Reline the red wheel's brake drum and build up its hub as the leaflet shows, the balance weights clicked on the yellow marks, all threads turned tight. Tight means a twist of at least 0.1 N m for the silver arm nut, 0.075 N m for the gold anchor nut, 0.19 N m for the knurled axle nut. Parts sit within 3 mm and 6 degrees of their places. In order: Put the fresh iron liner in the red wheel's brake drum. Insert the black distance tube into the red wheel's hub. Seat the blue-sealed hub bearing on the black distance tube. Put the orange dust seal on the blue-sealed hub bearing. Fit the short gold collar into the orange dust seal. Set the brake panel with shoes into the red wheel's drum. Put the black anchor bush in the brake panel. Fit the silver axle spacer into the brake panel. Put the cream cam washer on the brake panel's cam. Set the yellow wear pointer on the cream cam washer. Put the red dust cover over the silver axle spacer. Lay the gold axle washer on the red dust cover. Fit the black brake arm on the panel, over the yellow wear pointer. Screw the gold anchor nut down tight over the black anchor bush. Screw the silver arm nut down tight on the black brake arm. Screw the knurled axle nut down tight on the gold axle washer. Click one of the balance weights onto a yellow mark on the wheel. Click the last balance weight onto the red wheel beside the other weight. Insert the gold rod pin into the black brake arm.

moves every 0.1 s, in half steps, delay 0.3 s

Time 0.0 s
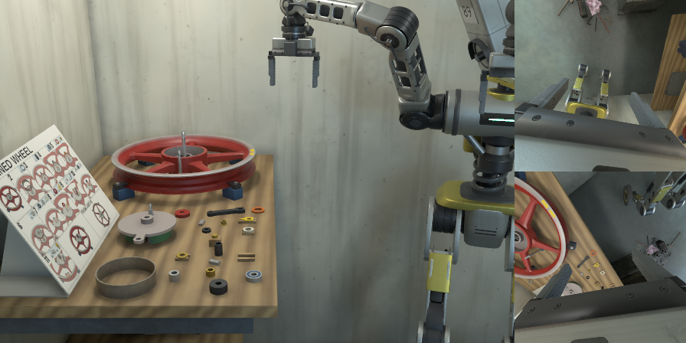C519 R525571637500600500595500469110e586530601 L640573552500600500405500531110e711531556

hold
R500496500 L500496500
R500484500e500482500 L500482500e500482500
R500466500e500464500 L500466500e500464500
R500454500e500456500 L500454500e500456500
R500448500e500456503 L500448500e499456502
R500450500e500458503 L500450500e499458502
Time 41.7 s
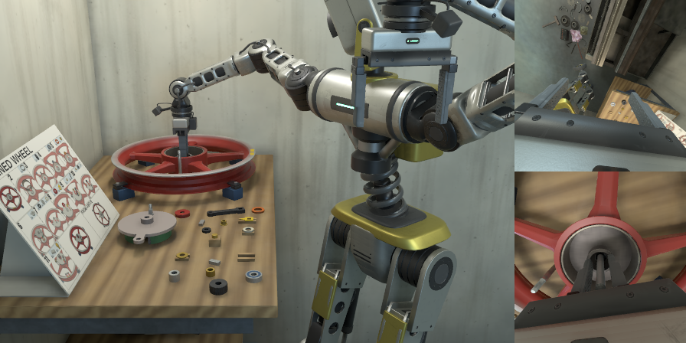C519 R440635684500600500502500600029e506554672 L552550444500600500401500489110e615529450

R501408498
R502400494
R506406484500500500527
R516438451
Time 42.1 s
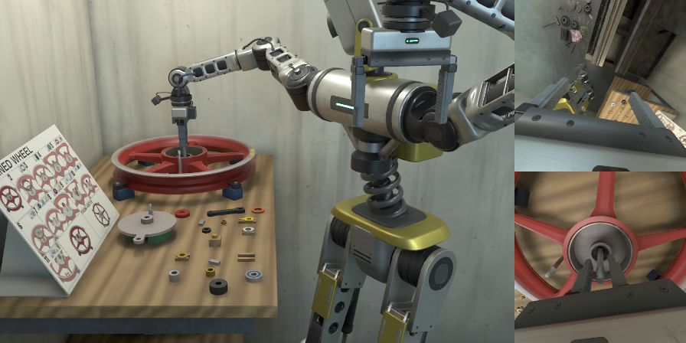C519 R440624684500600500502500600028e509553672 L552550444500600500401500489110e615529450

R529474417
R534498402e531486503
R536510399e523496504
R535518398498500499500e514494502
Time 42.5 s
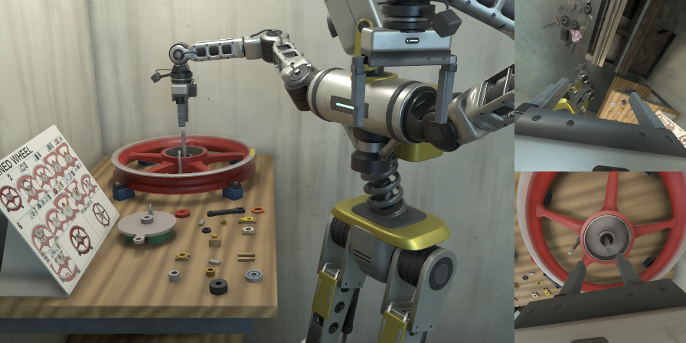C519 R441608679499600500502500600056e514548673 L552550444500600500401500489110e615529450

R535522401e506494500
R535524401
R535524401
R535524401
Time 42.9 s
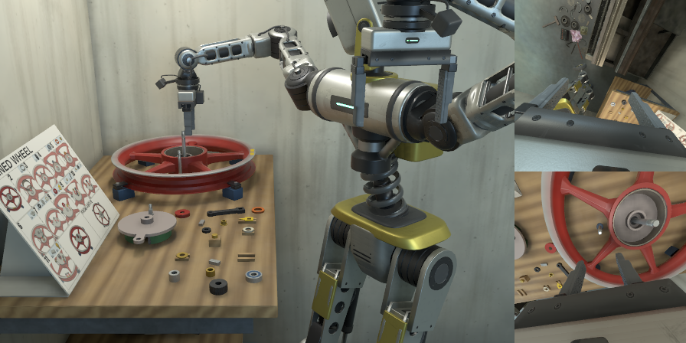C519 R450609655500600501502499600055e519545673 L552550444500600500401500489110e615528450

R535524401
R533522400
R535522401e450530494
R535522401
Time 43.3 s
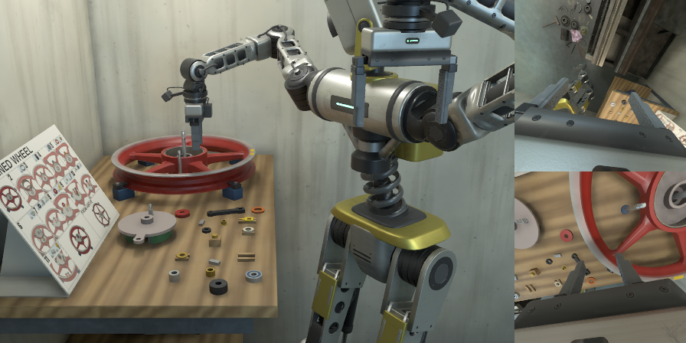C519 R458614633500600501502499600055e517544673 L552550444500600500401500489110e615528450

R534522402
R535522404
R534522402
R534522402
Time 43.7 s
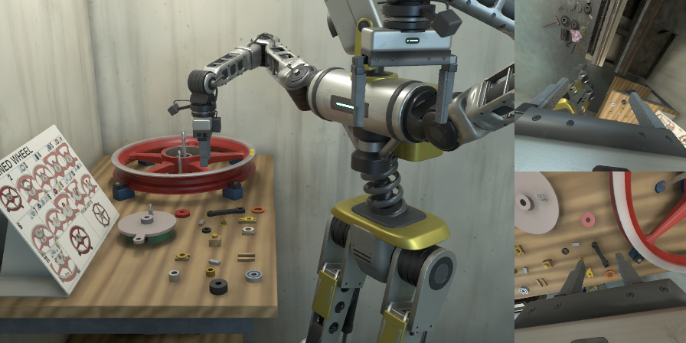C519 R465619611500600500502500600055e506550671 L552550444500600500401500489110e615528450

R535524401
R535522401
R535522401
R534522402
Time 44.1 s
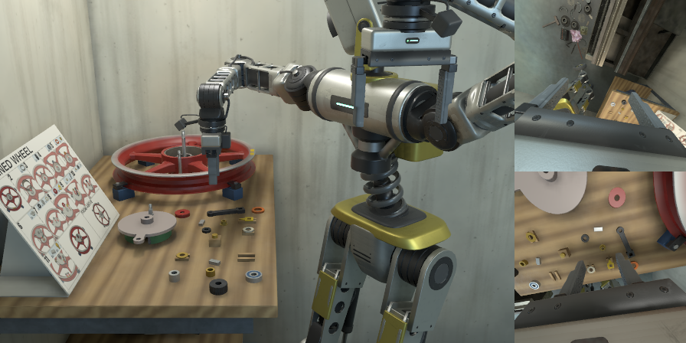C519 R473624590500600500502500600055e487565663 L552550444500600500401500489110e616528450

R536522402e450566386
R536522402498498499500e460544384
R535522401e467526385
R535522401e473508387
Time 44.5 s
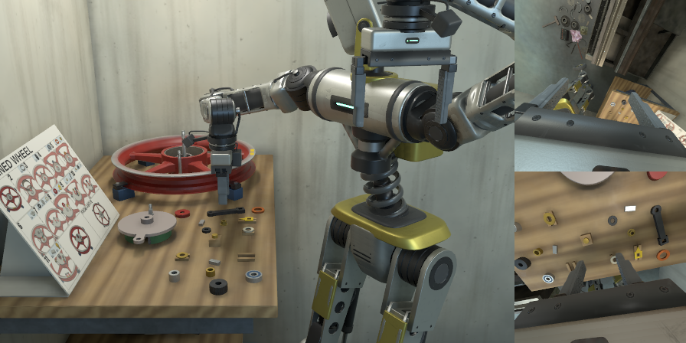C519 R480629568500600500502500600055e471586641 L552550444500600500401500489110e616528450

R534522402e486512390
R535524404e495506393
R535528404e499500399
R531532411e511508407
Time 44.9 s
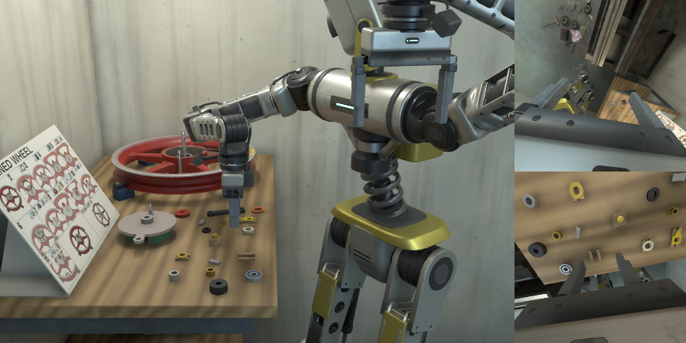C519 R488634546500600500501500600055e463592615 L552550444500600500401500489110e615529450

R528534421e520518422
R520532446e517516449
R509526471
R503514490
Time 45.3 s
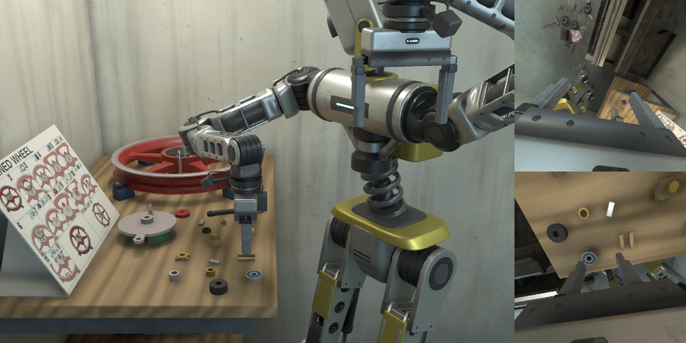C519 R495640526500600500501500600055e463594592 L552550443500600500401500489110e615529450

R501506498
hold
hold
hold
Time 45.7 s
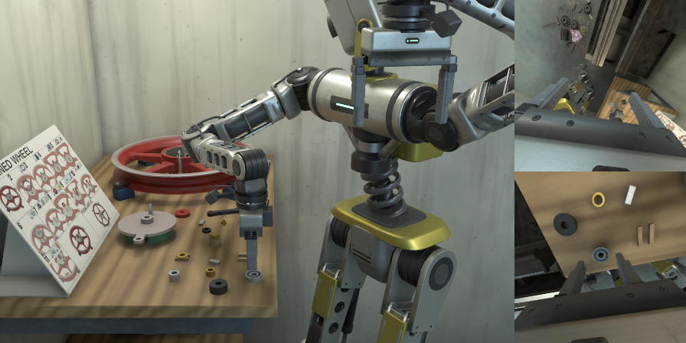C519 R497645520500600500501500600055e466596585 L552550444500600500401500489110e615529450

R500508500
R502520501
R502532501
R503536500
R503528500
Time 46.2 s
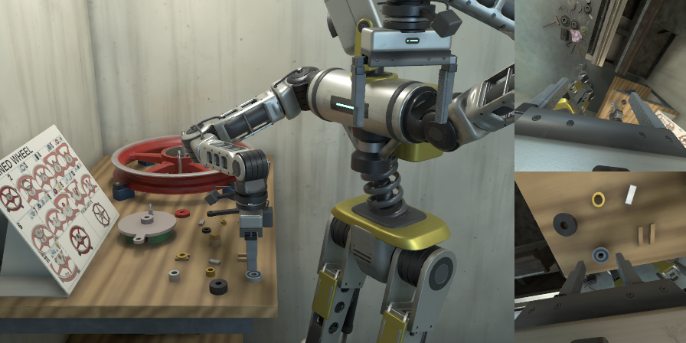C519 R497646520500600500501500600055e466597585 L552550444500600500401500489110e615529450

R500516500
R499508502
hold
hold
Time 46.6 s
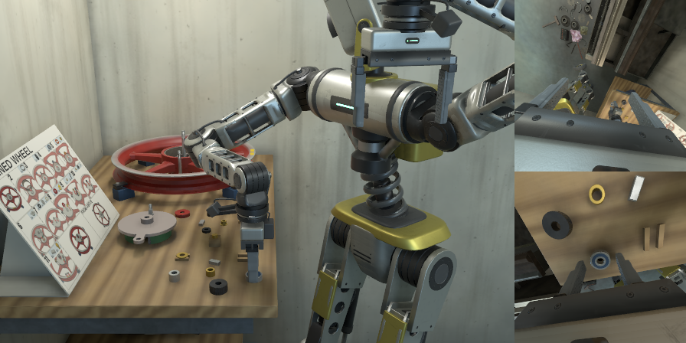C519 R497652520500600500501500600055e467600586 L552550444500600500401500489110e615529450

R501500498500502500460
R501500498500502500460
R500500500500500500464
hold
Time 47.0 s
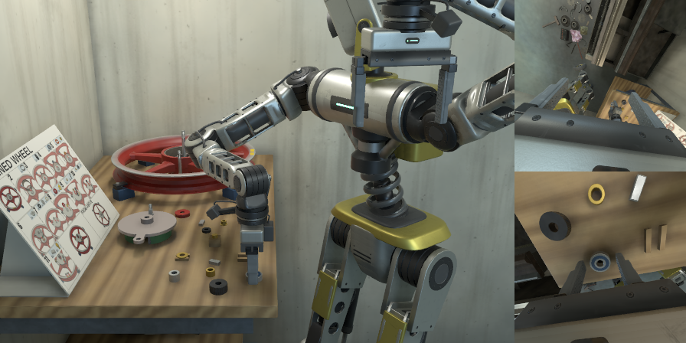C519 R497654520500600500501500600055e467600586 L552550444500600500401500489110e615529450

hold
hold
R499480502
R498458509
R489446535
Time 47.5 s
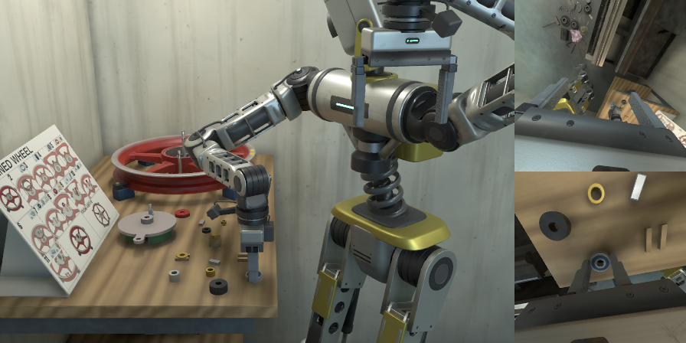C519 R497654520500600500501500600035e467600586 L552550444500600500401500489110e615529450

R477444564
R470450585
R466460595
R465468596
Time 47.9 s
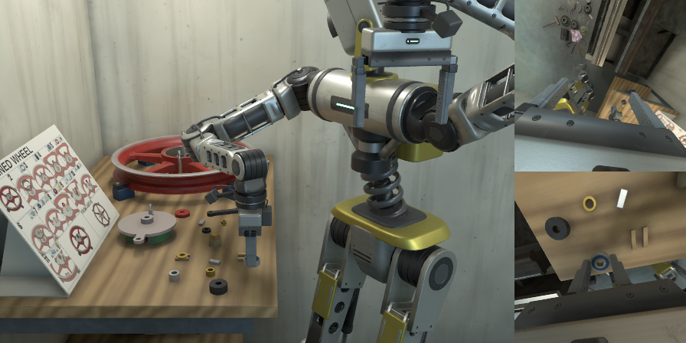C519 R496645525500600499501501600035e465597589 L552550443500600501401500489110e615529450

R465474599
R464476601
R464476601
R465476599
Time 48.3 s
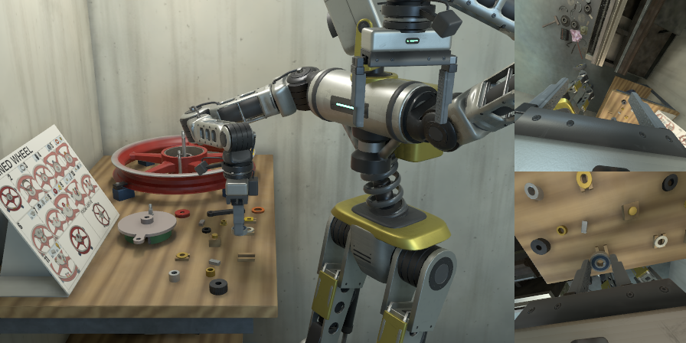C519 R489637543500600499502501600035e462591610 L552550444500600501401500489110e615529450

R465478599
R465478599
R465476599
R465476599
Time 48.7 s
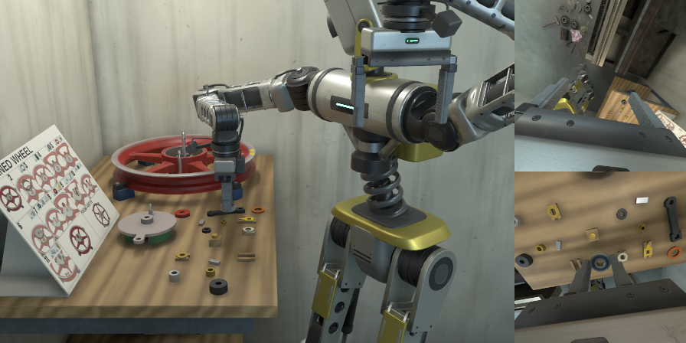C519 R480631568500600499501501600035e467582636 L552550444500600501401500489110e615529450

R464476601502500501500
R462476599
R464476601e592454552
R464476601e587466540
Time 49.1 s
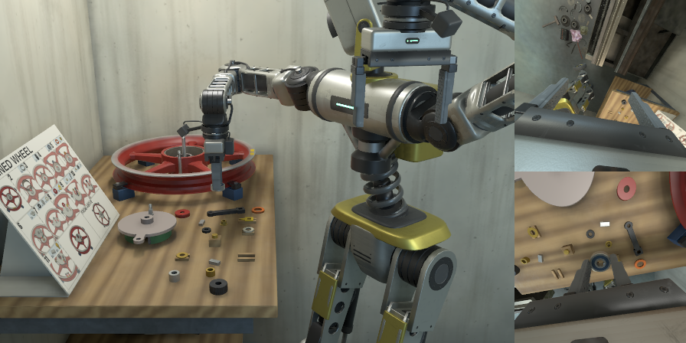C519 R473626590500600499501501600035e483569659 L552550444500600501401500489110e615529450

R465476599e577466527
R465476599e565474519
R464476598
R464478601
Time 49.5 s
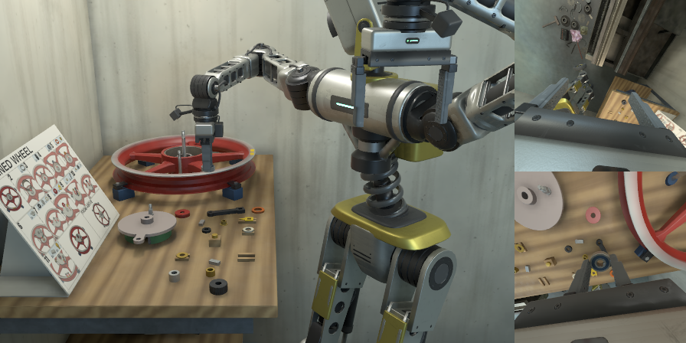C519 R465620612500600499502501600035e503558671 L552550444500600500401500489110e615529450

R464478601
R465476599
R465476599e514498502
R465476599e504504501
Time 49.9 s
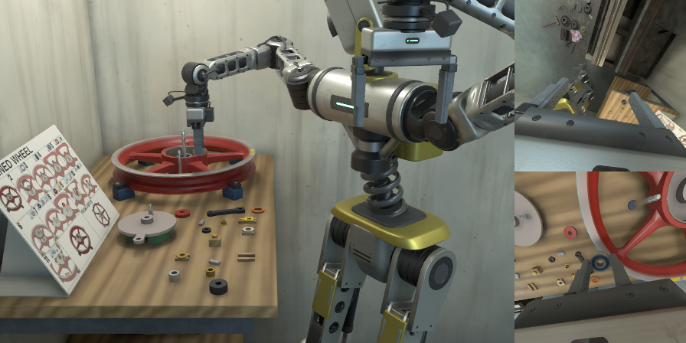C519 R457615635500600499502501600035e516553674 L552550444500600500401500489110e616528450

R464476598e494508500
R462478599
R464482598
R466490595
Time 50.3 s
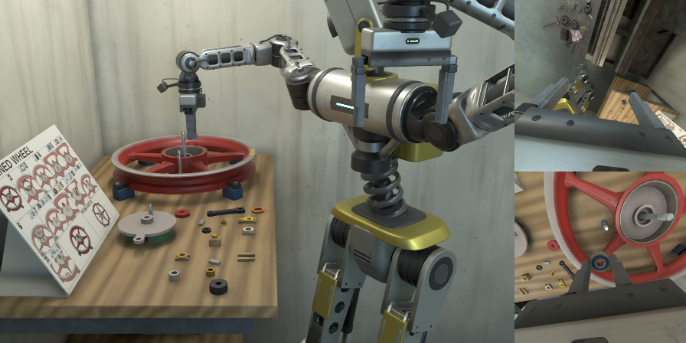C519 R450610657500600499502501600035e520552675 L552550444500600500401500489110e615529450

R468498586
R478510560
R487518531
R494516510
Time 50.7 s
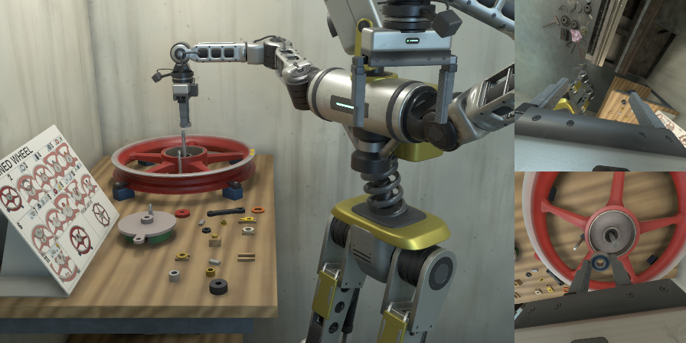C519 R442607678500600499502501600035e515553674 L552550444500600500401500489110e616529450

R499510502
R498506499
R498504499
hold
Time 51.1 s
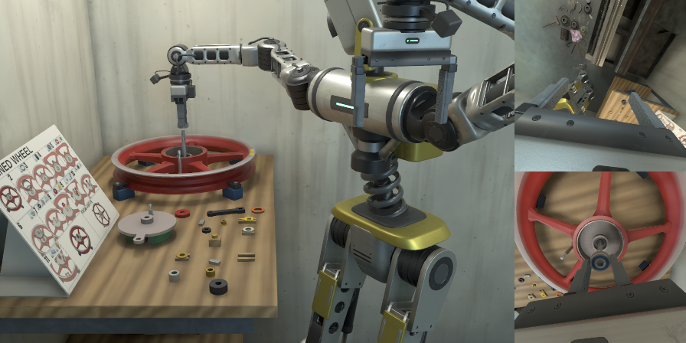C519 R440609684500600500501500600035e511554673 L552550444500600500401500489110e616529450

hold
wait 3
R500502500
R500504500
R500508500
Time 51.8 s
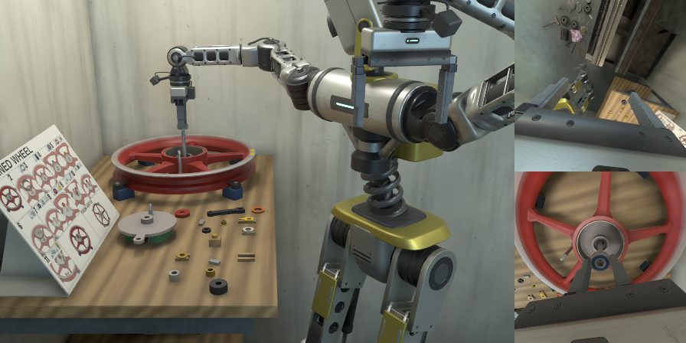C519 R440610684500600500501500600035e511554673 L552550444500600500401500489110e615529450

R501510498
R501510498
R500510500
R500508500
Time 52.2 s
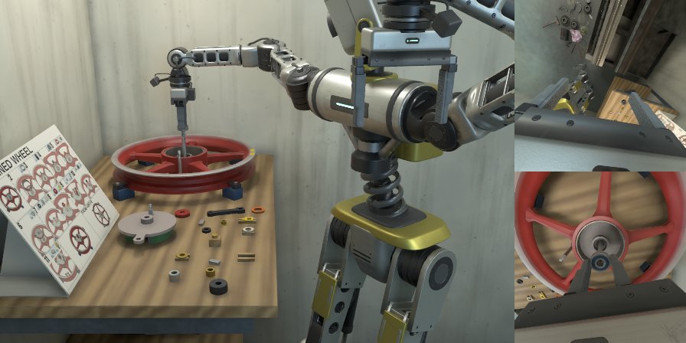C519 R440612684500600500501500600035e511554673 L552550444500600500401500489110e615528450

hold
hold
R500512500
R500528500
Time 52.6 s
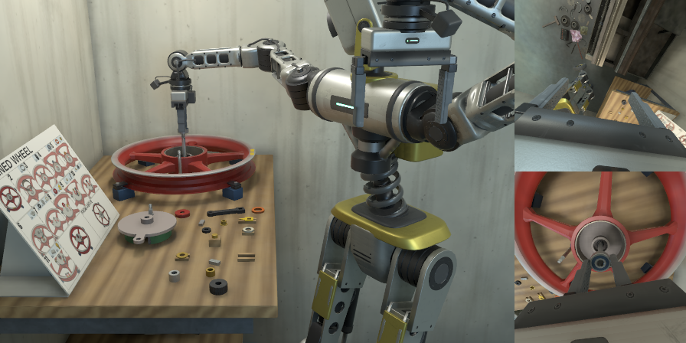C519 R440614684500600500501500600035e511555673 L552550444500600500401500489110e615528450

R500542500
R500550500e494512500
R500554500e494516500
R500552500
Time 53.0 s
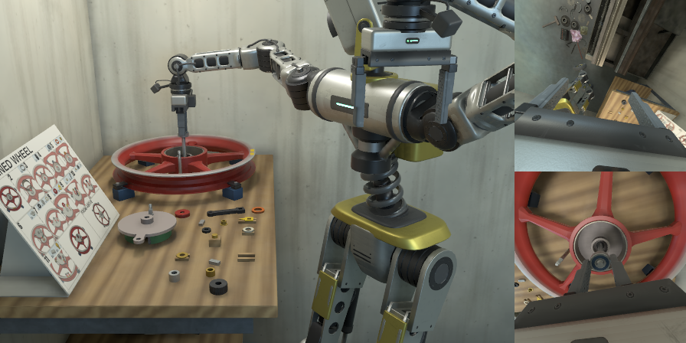C519 R440617684500600500501500600035e511555673 L552550444500600500401500489110e615529450

R500544500
R500534500
R500522500
R500514500
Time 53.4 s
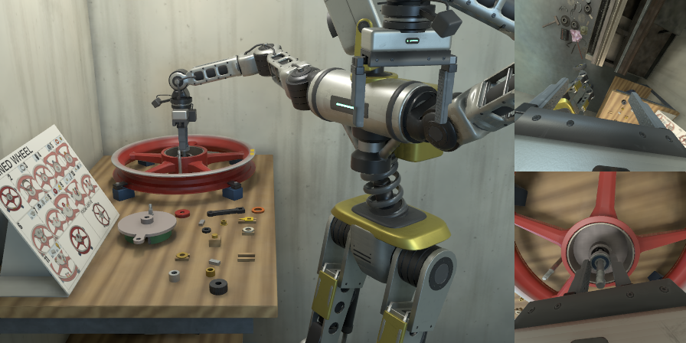C519 R440630684500600500501500600035e509558673 L552550444500600500401500489110e615529450

R500512500
R500516500
hold
R501512498
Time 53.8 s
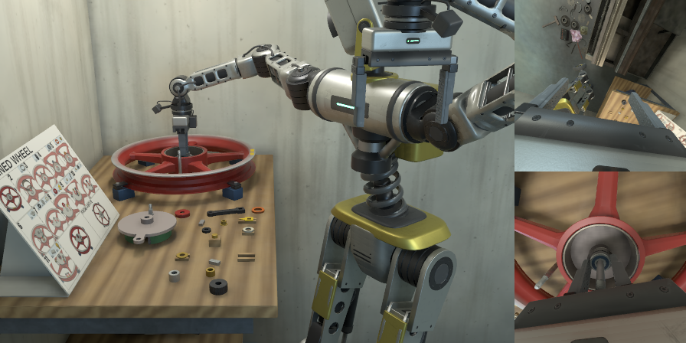C519 R440633684500600500502500600035e508558673 L552550443500600500401500489110e615528450

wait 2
R501510498
R501508498
hold
R501510498
hold
